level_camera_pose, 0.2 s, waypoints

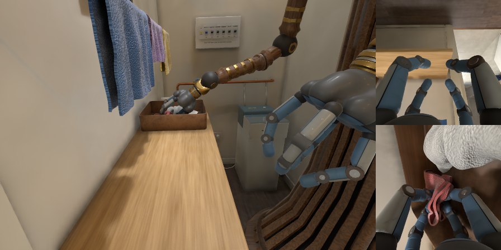R -125 302 887, -79 61 2, 42 56 -71, 20, tips 0 -22 176, 17 1 174, 2 18 175, -18 -1 175. L 181 199 299, -53 85 1, 59 37 -72, 55, tips 0 38 179, 38 0 179, 0 -38 179, -38 0 179. Base. Camera 1202, -1 36 93, 100 3 0
R469575472421561502542556429020t500500500i500500500m500500500r500500500 L545550325447585501559537428055t500500500i500500500m500500500r500500500 B500500500

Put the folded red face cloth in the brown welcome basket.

R469576472421562502542556429005t500507496i492499496m498490495r510502494 L545550325447585501559537429056t500499500
